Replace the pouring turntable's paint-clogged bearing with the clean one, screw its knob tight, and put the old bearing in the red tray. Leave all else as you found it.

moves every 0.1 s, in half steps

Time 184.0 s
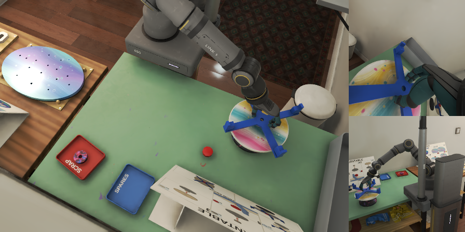C561 R576682348500600500588500452043t513513605i517568605m504569605e491602396

R495520503495500496500
R495516503
R496510505495498496500
R497506502
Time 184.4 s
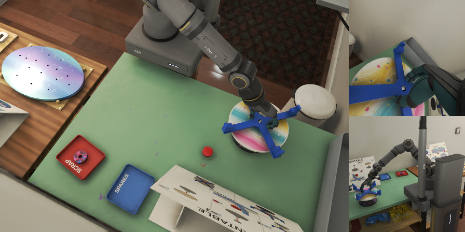C561 R576685349502600498588497452043t513513605i517568605m504569605e491601396

R498504501
R499502498
R501502497
R499502496
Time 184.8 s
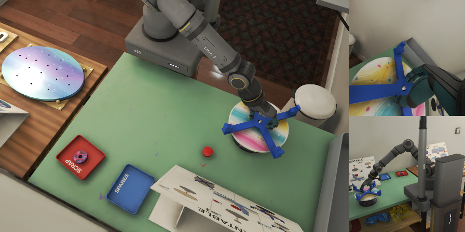C561 R576686349503600497588496452043t513513605i517568605m504569605e492602396

R498502497504500502500
R497502499507500503500
R497504499508502504500
R497506499
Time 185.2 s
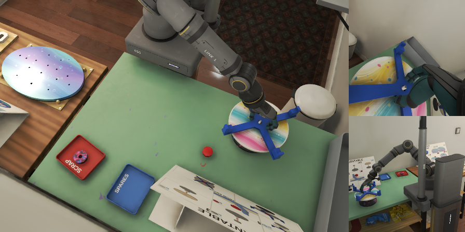C561 R576686348501600500588499452043t513513605i517568605m504569605e491603395

R498506501
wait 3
R497502499t501516497i500488498m500496499
Rt500501500i500499500m500499500
R497500499t500499500i500501500m500501500
